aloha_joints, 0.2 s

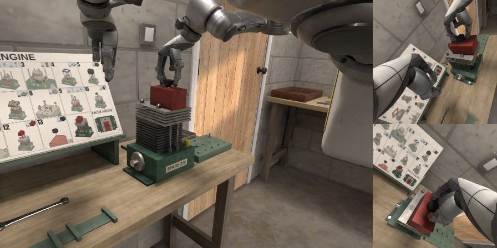R joints 90 46 -81 123 57 -85 98, 613 -27 322, 0 -1 -100, 100 1 0, 32, tips 15 27 134, 26 75 136, 7 75 136, -11 44 63. L joints 83 78 -75 129 75 -53 43, 594 194 352, 0 -1 -100, -82 58 0, 11, tips 15 -31 134, 17 -70 136, 7 -47 80, -11 -44 71. Torso joints 702. Base. Camera 42 512 422, 64 -71 -29, -73 -68 6
[1.447, 1.363, -1.307, 2.259, 1.307, -0.925, 0.745, 0.11, 0.015, -0.031, 0.134, 0.017, -0.070, 0.136, 0.007, -0.047, 0.080, -0.011, -0.044, 0.071, 1.569, 0.806, -1.410, 2.145, 0.987, -1.481, 1.718, 0.31, 0.015, 0.027, 0.134, 0.026, 0.075, 0.136, 0.007, 0.075, 0.136, -0.011, 0.044, 0.063, 0.702, 0.000, 0.000, 0.000]

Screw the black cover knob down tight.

[1.445, 1.365, -1.308, 2.257, 1.308, -0.923, 0.742, 0.11, 0.015, -0.031, 0.134, 0.017, -0.070, 0.136, 0.007, -0.047, 0.080, -0.011, -0.044, 0.071, 1.523, 0.913, -1.386, 2.140, 1.033, -1.127, 1.204, 0.35, 0.014, 0.024, 0.134, 0.026, 0.078, 0.135, 0.007, 0.079, 0.136, -0.011, 0.044, 0.064, 0.703, 0.000, 0.000, 0.000]
